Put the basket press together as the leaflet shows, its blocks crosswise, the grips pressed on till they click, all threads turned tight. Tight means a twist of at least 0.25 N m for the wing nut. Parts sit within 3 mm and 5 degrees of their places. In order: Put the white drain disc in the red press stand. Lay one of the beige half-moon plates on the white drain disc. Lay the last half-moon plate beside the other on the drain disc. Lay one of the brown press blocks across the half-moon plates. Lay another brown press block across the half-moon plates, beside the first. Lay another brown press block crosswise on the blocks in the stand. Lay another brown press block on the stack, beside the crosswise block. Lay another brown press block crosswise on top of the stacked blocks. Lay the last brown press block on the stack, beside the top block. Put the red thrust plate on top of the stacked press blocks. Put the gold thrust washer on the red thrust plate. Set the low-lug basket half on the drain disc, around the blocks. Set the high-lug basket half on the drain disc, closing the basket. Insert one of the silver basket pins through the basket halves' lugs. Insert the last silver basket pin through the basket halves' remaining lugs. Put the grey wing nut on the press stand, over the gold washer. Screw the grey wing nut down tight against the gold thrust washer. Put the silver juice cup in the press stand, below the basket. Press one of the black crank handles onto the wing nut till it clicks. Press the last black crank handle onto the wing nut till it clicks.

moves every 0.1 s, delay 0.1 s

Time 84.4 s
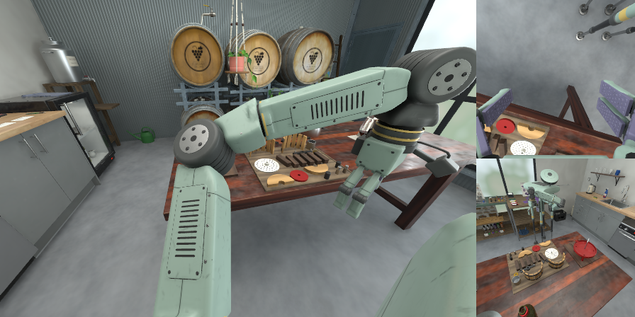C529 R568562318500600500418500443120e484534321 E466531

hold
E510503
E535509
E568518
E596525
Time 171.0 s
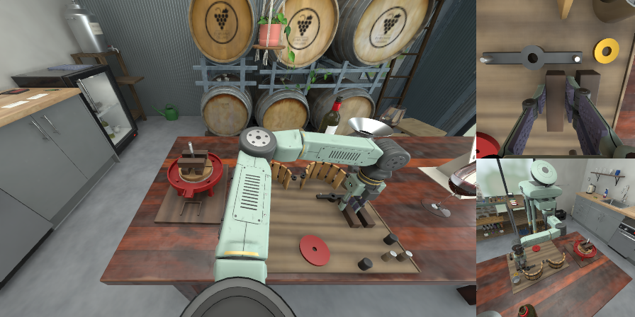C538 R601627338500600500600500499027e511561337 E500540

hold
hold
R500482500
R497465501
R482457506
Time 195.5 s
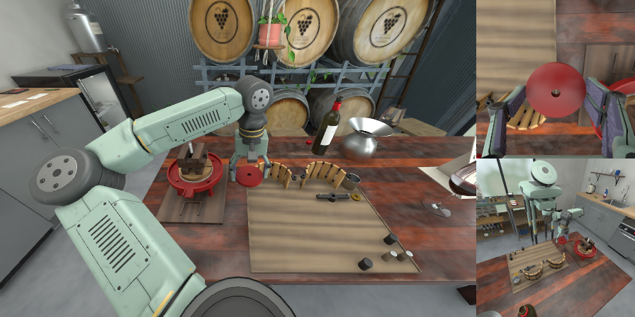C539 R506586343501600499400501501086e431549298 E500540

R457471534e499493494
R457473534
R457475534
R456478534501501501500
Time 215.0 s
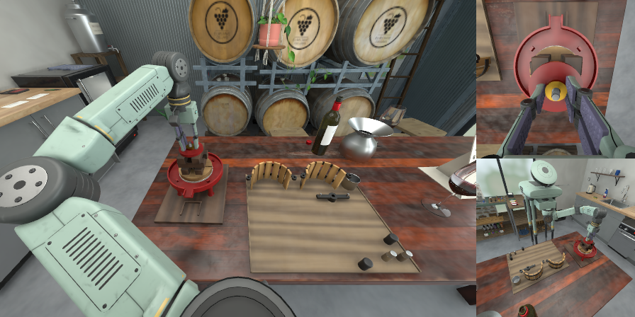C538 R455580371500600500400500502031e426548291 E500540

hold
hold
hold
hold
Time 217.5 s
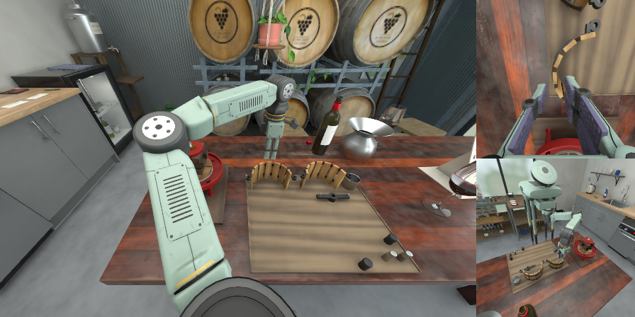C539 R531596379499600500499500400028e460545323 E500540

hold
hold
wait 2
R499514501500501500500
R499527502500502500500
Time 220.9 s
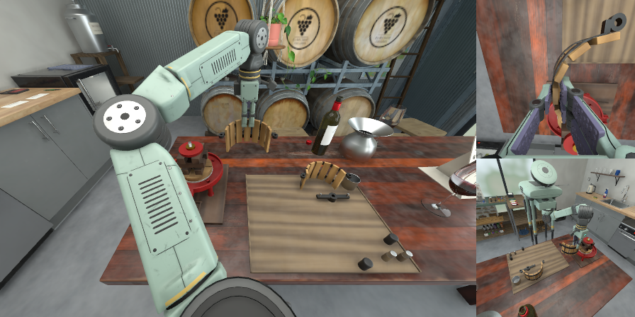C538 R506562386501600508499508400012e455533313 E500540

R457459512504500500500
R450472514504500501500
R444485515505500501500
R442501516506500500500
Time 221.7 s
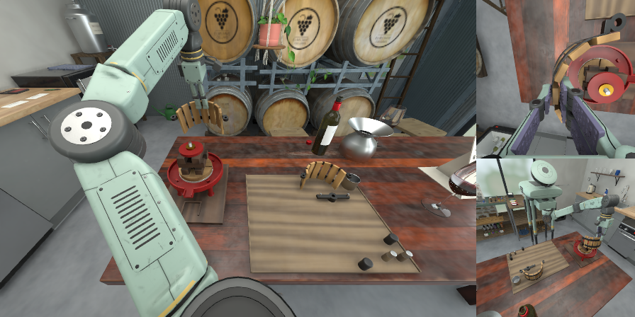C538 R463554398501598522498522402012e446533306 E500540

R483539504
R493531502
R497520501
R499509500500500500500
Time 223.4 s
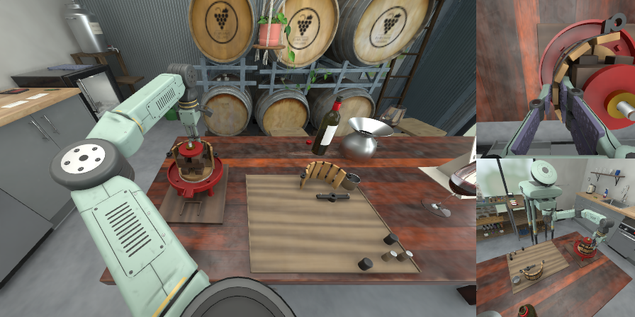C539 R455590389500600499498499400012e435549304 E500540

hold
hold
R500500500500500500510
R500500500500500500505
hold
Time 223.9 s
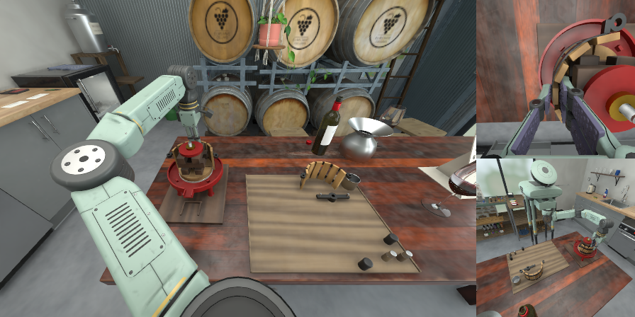C538 R455590389500600499498499400013e435550304 E500540

hold
R500493499
R500479499
R502464500504499500500
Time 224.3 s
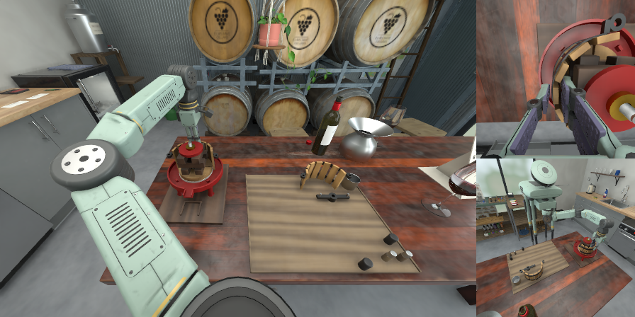C539 R455590389500600499498499400017e435549304 E500540

R506455501510498500500
R515461500511491500500
R529480498506479500500
R540500497500471500500
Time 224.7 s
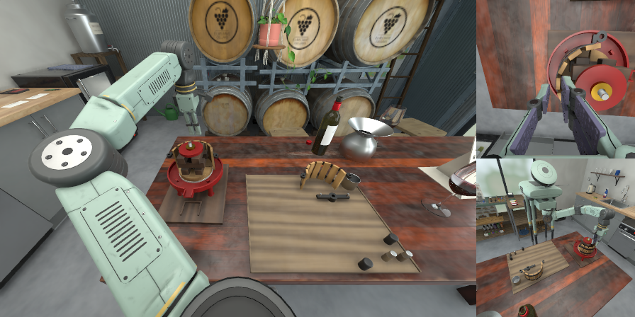C538 R458573390500599510504510401018e436542301 E500540

R545508497498468500500
R545509496499468500500
R545508496499468499500e516496513
R547509496499467498500e517502518
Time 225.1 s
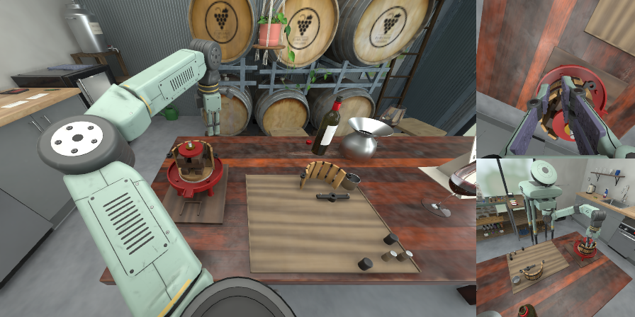C538 R476575388495599509547510412017e441537304 E500540

R547509496499467499500e519501518
R546509496499468499500
R547508496499468499500
R547509496499467498500e522506519
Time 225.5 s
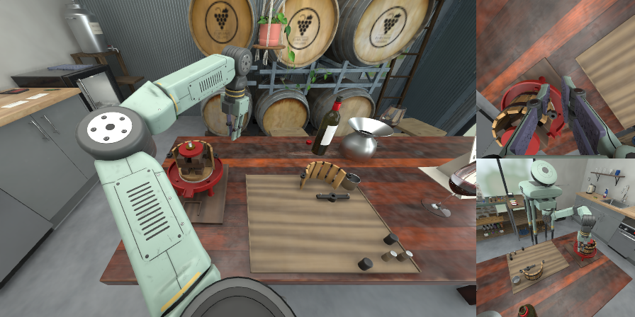C538 R496578387493600505582508444018e449537311 E500540

R546509496500467498500e522509520
R546509496500467498503
R547508496500467499500
R546508496500468499508
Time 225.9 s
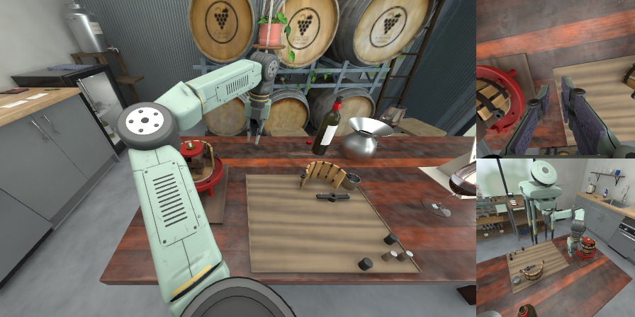C539 R516582385494600501599506489018e460538319 E500540

R546509497500468498500
R547509497500467498504e528505514
R548509496500467498500
R546509496501468499500
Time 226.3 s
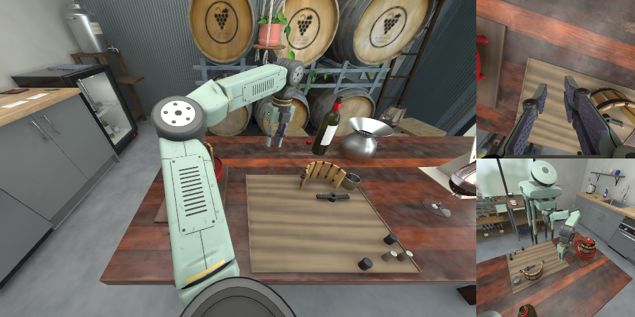C538 R536586384496600499593505536028e472538325 E500540

R547509496501467499500e531510512
R547508496501467499500e531513512
R547510496501467499500
R545509497501468499500
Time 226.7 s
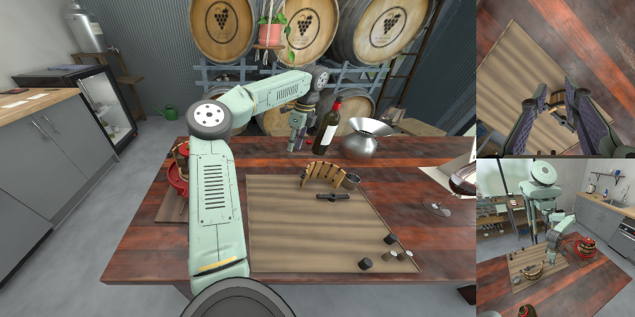C538 R556589382498600498566503575028e486541330 E500540

R546509496501468499500
R544508497502470499500
R539507497502473499500
R529505498501479499500
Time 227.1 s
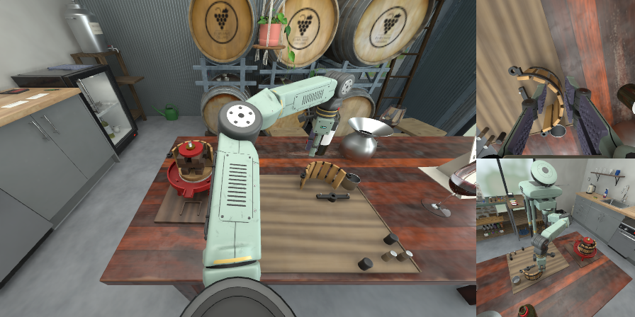C538 R576593381499600499526501597028e501542332 E500540

R520504499501486499500
R512502499501492500500
R505501499500496500500
hold
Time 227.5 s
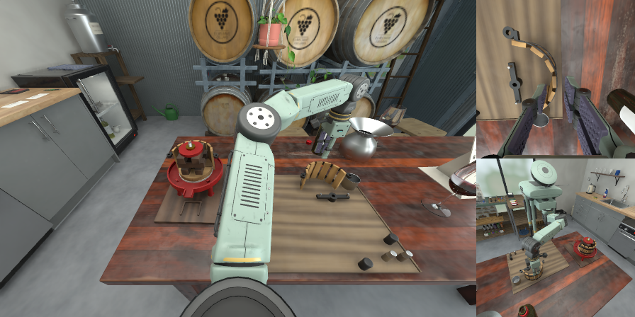C538 R585595380500600500502500600028e510543332 E500540

hold
hold
R500514500500499500500
R499528500500498500500
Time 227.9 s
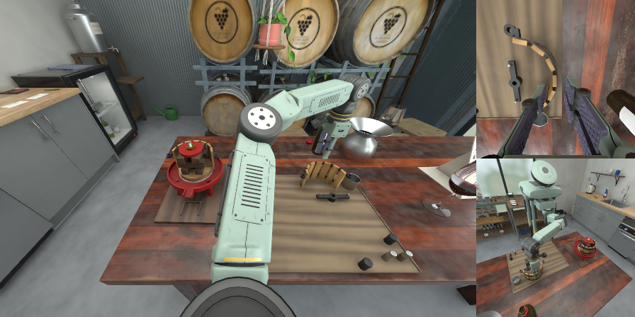C538 R585595380500600500501500600028e510543332 E500540

R499532500
R500525500
R500518500
R499512500
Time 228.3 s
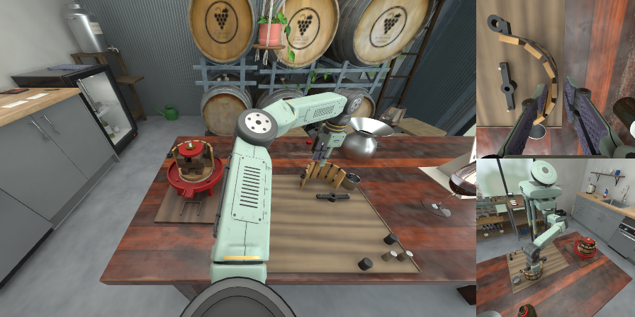C538 R585607380500600500500500600028e508548333 E500540

R500506500
hold
hold
R500500500500500500472
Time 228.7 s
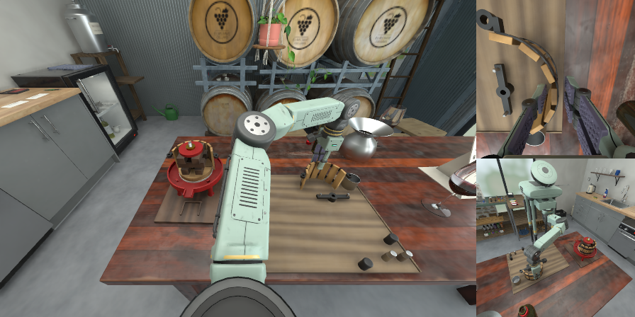C538 R585610380500600500500500600028e508549334 E500540

hold
hold
hold
hold
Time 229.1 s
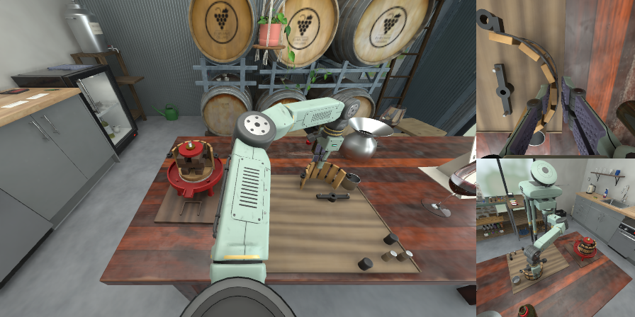C538 R585610380500600500500500600014e508549334 E500540

hold
hold
hold
hold
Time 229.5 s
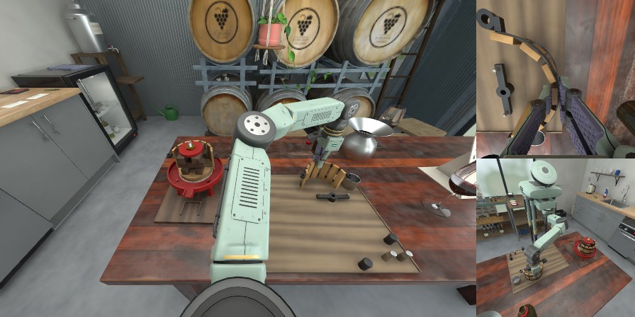C538 R585610380500600500500500600009e508549334 E500540

hold
R500483500
R498466499500501500500
R492454495500505500500
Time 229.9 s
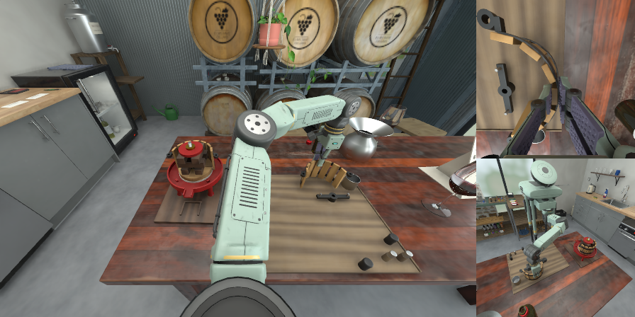C539 R585606380500600500500500600009e508548333 E500540

R482456492500511500500
R470467486500521500500
R460480481500528500500e453498499
R456487479499530500500e449505499
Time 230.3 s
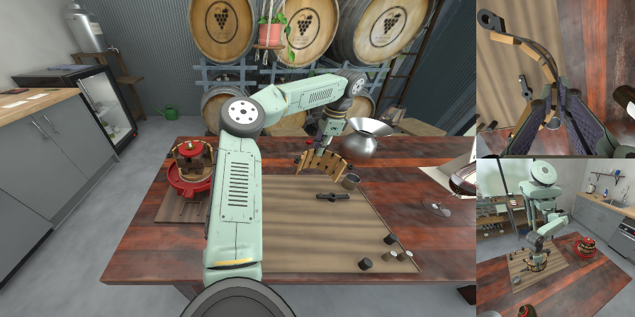C538 R576590376500600501522499597009e500540331 E500540

R456488478499531500500e450502494
R457487475499531500500
R457487473499532501500
R457488473499532501500
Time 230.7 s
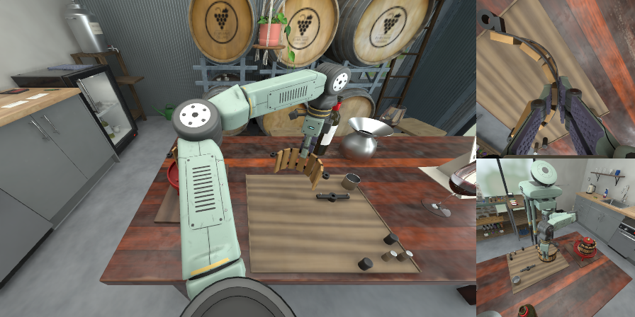C538 R557585365501600501563498578009e479540328 E500540

R458488473499531501500
R458488472499531501500
R458487471499532500500
R459488471499532500500e462505479
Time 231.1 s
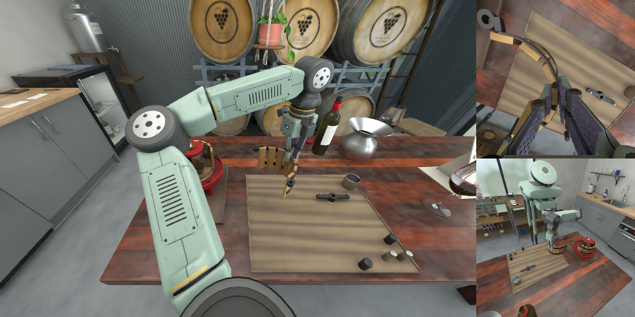C538 R540580354500600502591499542009e460541321 E500540

R459488470499532501500e464508479
R458488471499532501500e466511479
R457487473499532501500e465502470
R456487477499532501500e466495464
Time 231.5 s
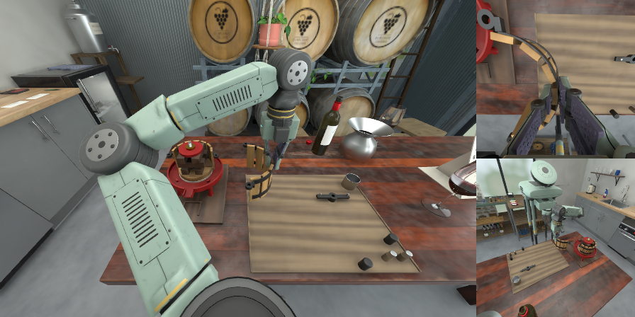C539 R522575341501600501600499496009e445544312 E500540

R457487480499531501500e469495462
R455488486499532500500e472498462
R453488493499532500500e475496460
R451487500500531501500e479493460
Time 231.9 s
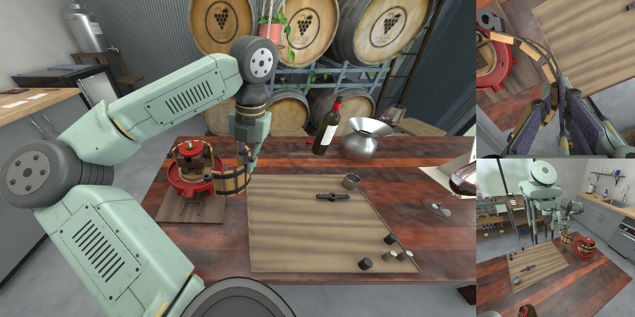C538 R503570334501600500587500451009e431543296 E500540

R451487505500530501500e484490461
R451488507500531501500e488494468
R452488508500531501500e490496472
R451489509501532501500e492495473
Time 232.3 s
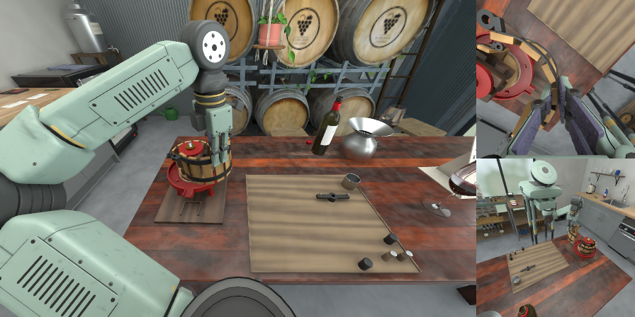C538 R483565336501600500557500418009e424541280 E500540

R450490509501532501500e494496476
R450495508501531501500e495495475
R454502506500529500500e495499479
R468515504501521501500e494505484
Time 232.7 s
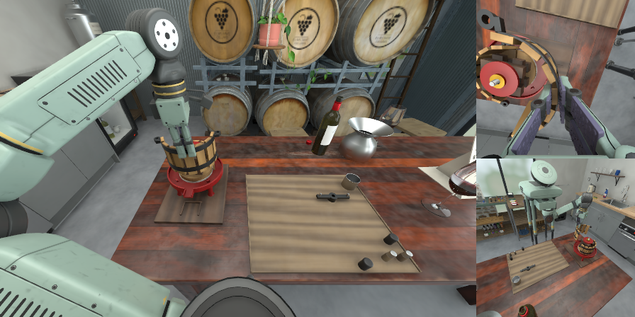C539 R462562339500600500514500401009e421540269 E500540

R484527502501511501500e495505485
R494526501e496503488
R497517500500502500500e497504494
R498508500
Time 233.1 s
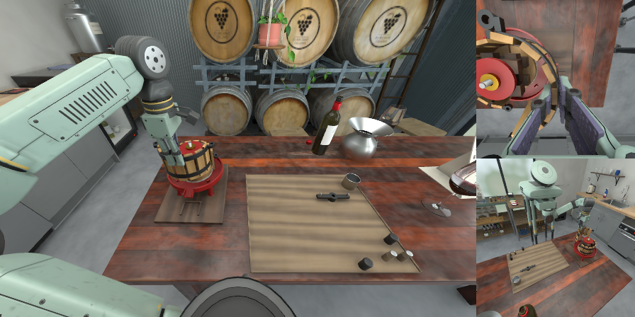C538 R455571340500600500499500400009e419541263 E500540

hold
hold
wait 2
R501512516
R501524530
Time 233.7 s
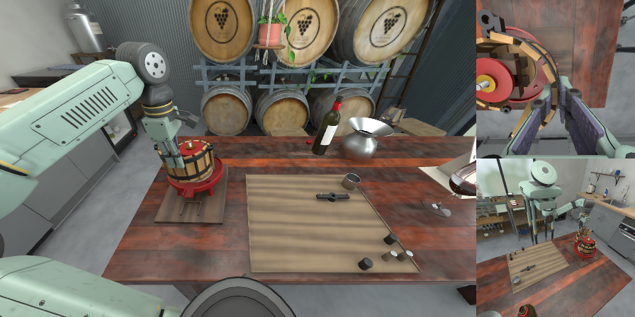C538 R454573340500600500498500400009e418542262 E500540

R502528531
R501526522501499500500
R500521512
R500518506
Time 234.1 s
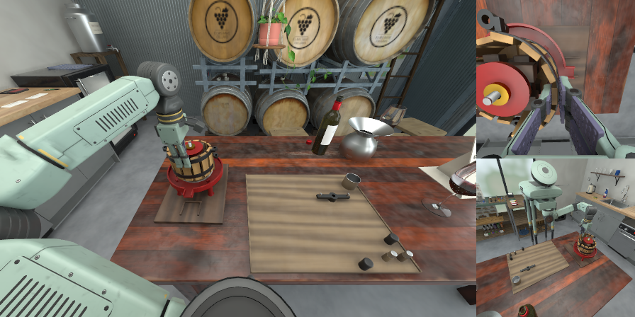C539 R455584351500600499498499400009e418546272 E500540

R500513502
R500508500
R500504500
hold
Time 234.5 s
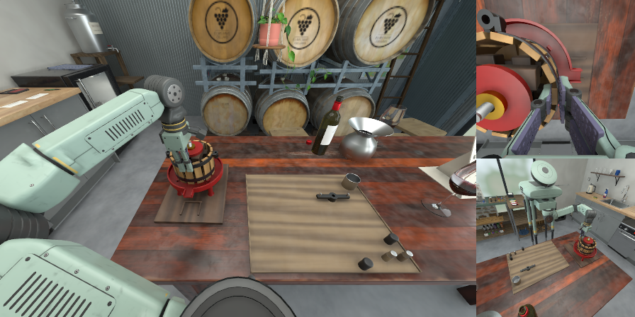C538 R455590352500600500499500400009e418549272 E500540

R500500500
hold
R500501500500500499510
hold
hold
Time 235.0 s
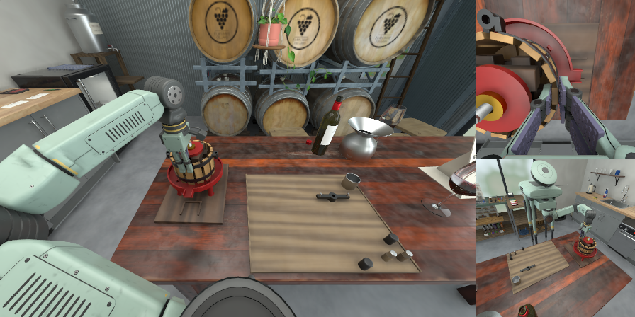C538 R455590352500600501499501400012e417550272 E500540

hold
R500498500
R500487500
R500475500
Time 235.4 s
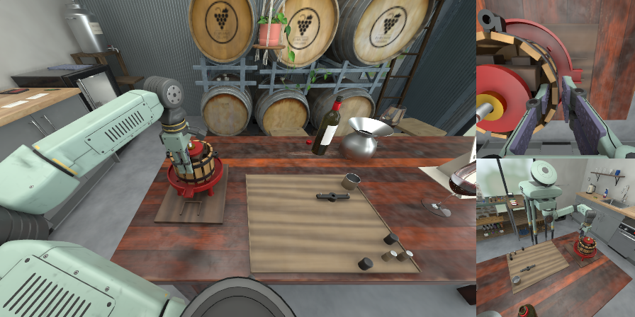C538 R455590352501600500499500400019e417550272 E500540

R500470500
R502470499
R509472497
R519475493
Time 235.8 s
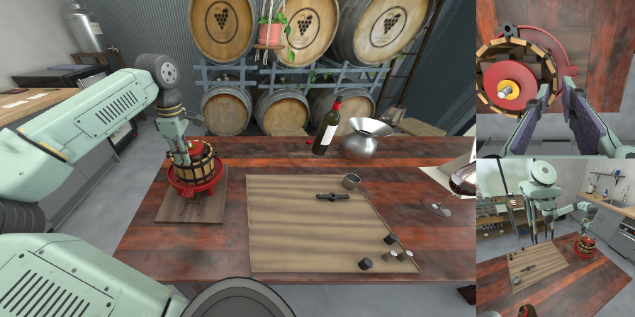C538 R455577352501600501499501400019e420544273 E500540

R532488488
R544502484
R551511481e506491505
R554513480
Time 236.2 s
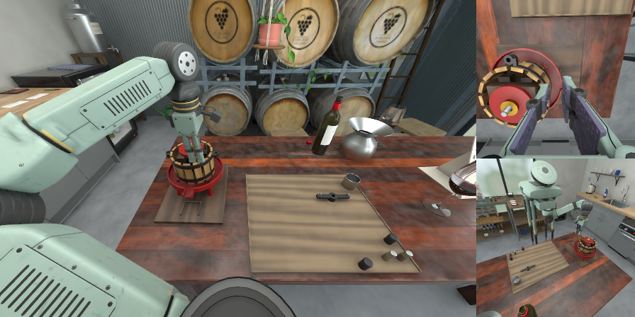C538 R471574347500600501499501400019e422540274 E500540

R555513480
R555513480e509499521
R555513480e510504528
R556513479499499499500e513509536
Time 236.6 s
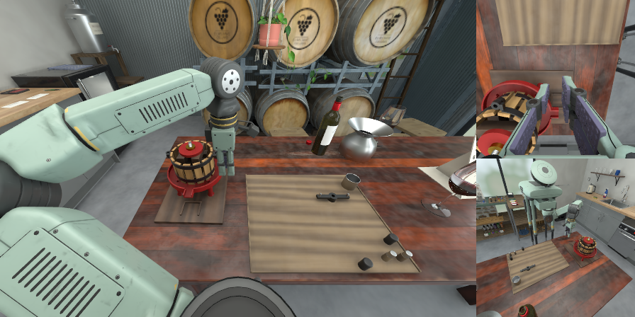C538 R494580338500600501499501400019e426537279 E500540

R555513480e518507538
R557513479499500499505e523505540
R555513480e527504540
R554513480500500499512e532508543
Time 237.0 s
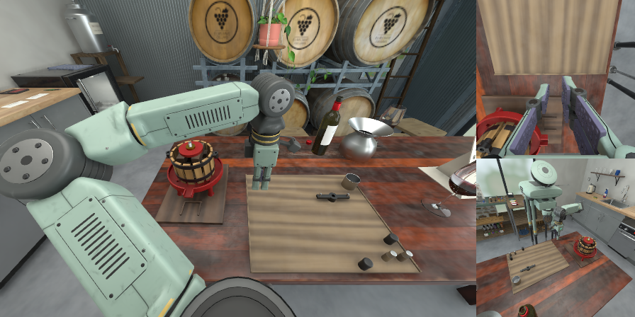C538 R518585330500600500500500400020e433539295 E500540

R556513480e538507544
R555513480e544507542
R554513480500499500500e548506539
R555513479e553509538
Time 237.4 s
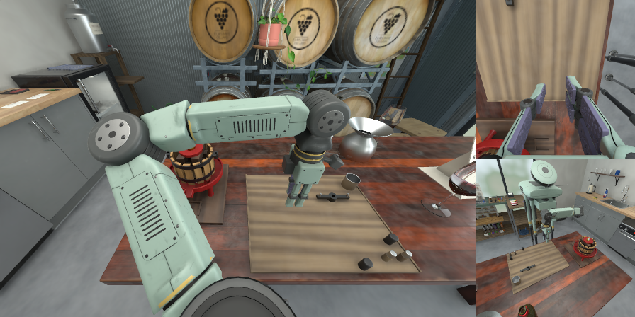C538 R541591321500600500500500400031e449541314 E500540

R556512479e556504531
R555513480e558511528
R555512481e560511523
R556513480
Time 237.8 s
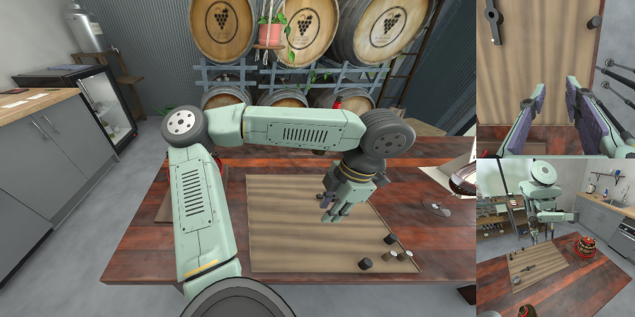C538 R565596313499600500501500400031e473543328 E500540

R556513480
R555513480
R555512481500499499500e561513504
R554512481e560520502
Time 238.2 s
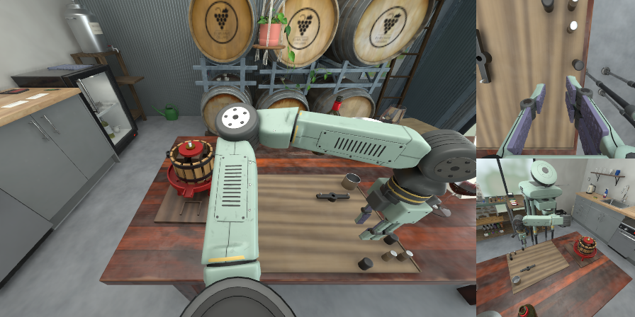C538 R588601304499600500501500400031e500544332 E500540

R549512483e553516497
R542510486
R530507490
R519504494
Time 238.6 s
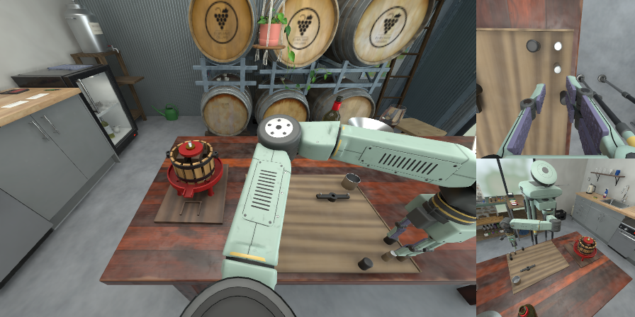C538 R608606297499600500501500400031e523550332 E500540

R509502498
hold
R501500501
hold
R500502501
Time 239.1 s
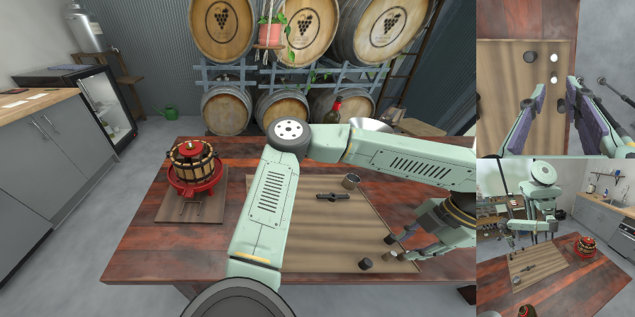C538 R612607296500600500501500400031e528550330 E500540

R499513502
R499525503500501500500
R500528502
R500523501
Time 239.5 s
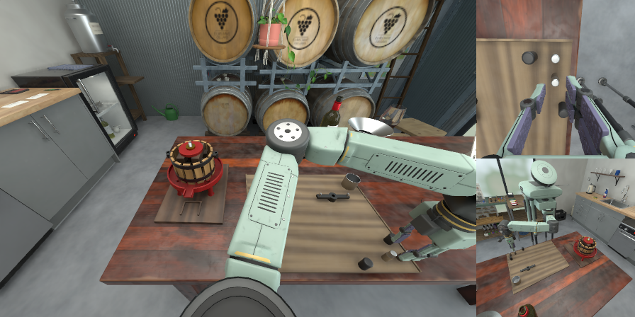C538 R611612297500600500501500400031e528553331 E500540

R500517500
R500511500
R500506500
hold
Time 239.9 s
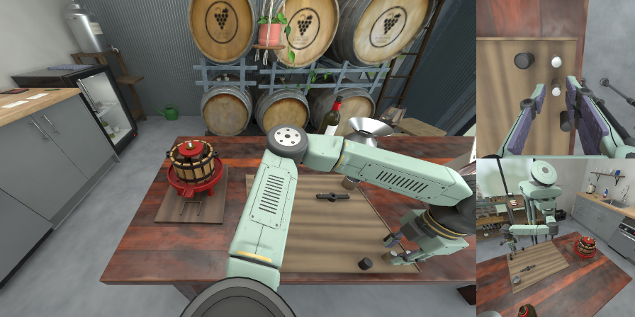C538 R611620297500600500501500400031e528556332 E500540

hold
R500500500500500500475
hold
hold
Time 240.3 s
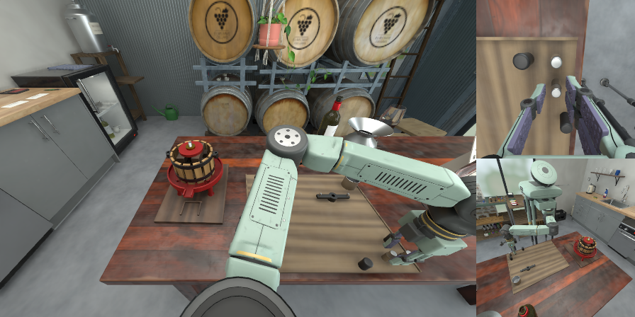C538 R611621297500600500501500400029e528557332 E500540

hold
hold
hold
hold
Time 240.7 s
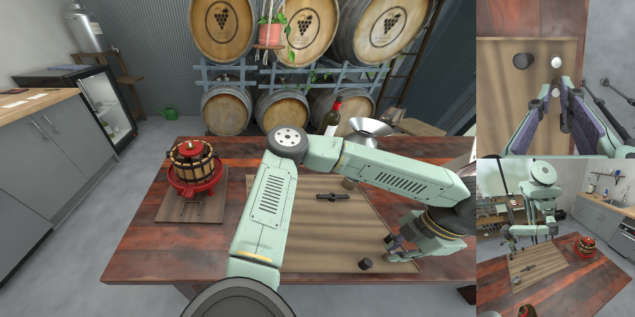C538 R611621297500600500501500400014e528557332 E500540

hold
hold
hold
R500482500
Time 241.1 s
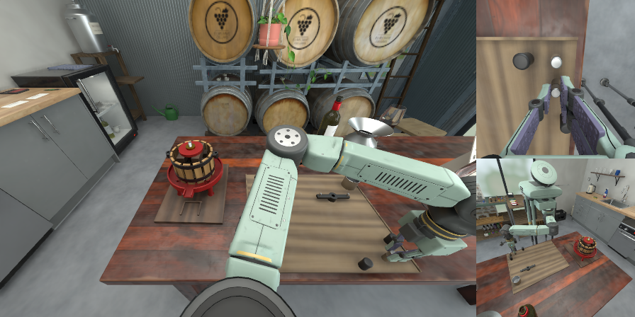C538 R611621297500600500501500400014e528557332 E500540

R497465502500501500500
R484459509500505500500
R470464517500510500500
R458473524500514500500
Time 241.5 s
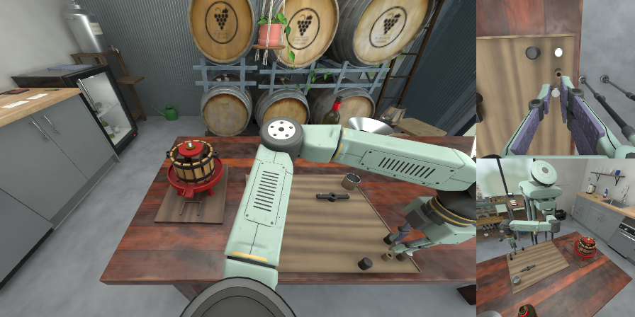C538 R607607299501600500496500400014e524551332 E500540

R449480529500518501500
R447486529499519501500
R446487530500519501500
R446487531500519501500e444511501
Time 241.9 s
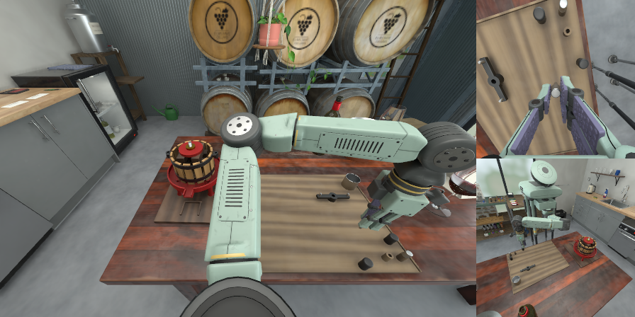C538 R586599311501600500471500404014e502550335 E500540

R446486531500518501500e444505495
R447487530500518501500e444496488
R447486530500519501500e444490482
R446486530500519501500e447492479
